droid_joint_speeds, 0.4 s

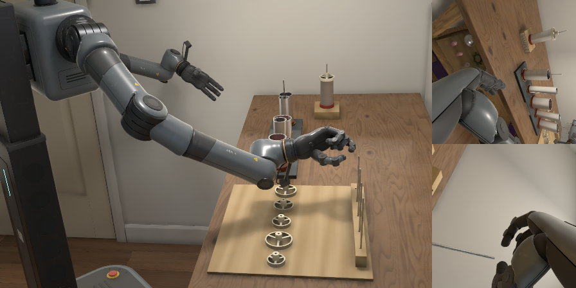R joints -7 63 -18 63 -78 -48 83, 497 -735 171, 21 -98 -1, 92 19 33, 13, tips 18 25 108, 26 67 109, 6 43 74, -13 40 67. L joints 42 34 -49 39 -43 67 -161, 632 95 137, -33 -94 3, -68 26 68, 96, tips 17 13 122, 29 -106 123, 6 -107 125, -18 -107 121. Torso joints 680. Base. Camera -513 -1656 821, 50 76 -41, 81 -58 -8

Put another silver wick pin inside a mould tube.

[0.12, -0.03, -0.07, -0.19, -0.09, 0.04, 0.13, 0.91, 0.001, 0.011, 0.000, 0.000, -0.010, 0.000, 0.000, 0.000, 0.000, 0.000, 0.000, 0.000, 0.01, -0.01, 0.00, -0.01, 0.00, 0.00, 0.00, 0.00, 0.000, 0.000, 0.000, 0.000, 0.000, 0.000, 0.000, 0.000, 0.000, 0.000, 0.000, 0.000, 0.000, 0.000, 0.000, 0.000]
